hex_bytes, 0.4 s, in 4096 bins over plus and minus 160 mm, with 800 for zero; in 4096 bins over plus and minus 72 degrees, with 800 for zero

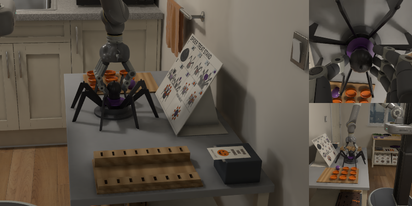R -133 670 1847, 0 100 1, -97 0 -23, 53, tips 0 -39 176, 30 37 178, 0 38 178, -30 37 178. Base. Camera 781, 1 37 93, 100 -3 0

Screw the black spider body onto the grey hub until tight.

80B8087FC8067F2D37C5F8008BB7C88007C07F18007B87E98007B17F1800800800
